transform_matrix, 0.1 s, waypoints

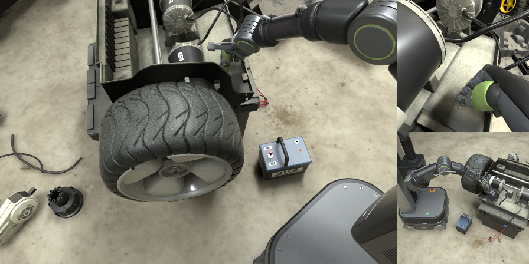R 639 -94 389, -1 31 -95, 80 -57 -19, 0, tips 11 51 110, 21 50 109, 6 51 68, -12 46 62, -25 44 56. Camera 172 295 1119, 42 -23 -88, -63 -77 -10
matrix: 0.604 0.797 -0.007 0.639 0.758 -0.572 0.314 -0.094 0.247 -0.195 -0.949 0.389; gripper: 0.000; thumb: 0.011 0.051 0.110; index: 0.021 0.050 0.109; middle: 0.006 0.051 0.068; ring: -0.012 0.046 0.062; little: -0.025 0.044 0.056

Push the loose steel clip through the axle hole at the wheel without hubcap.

matrix: 0.613 0.790 -0.010 0.638 0.755 -0.582 0.303 -0.094 0.234 -0.193 -0.953 0.384; thumb: 0.015 0.052 0.109; index: 0.023 0.052 0.109; middle: 0.006 0.051 0.066; ring: -0.012 0.046 0.059; little: -0.025 0.044 0.054
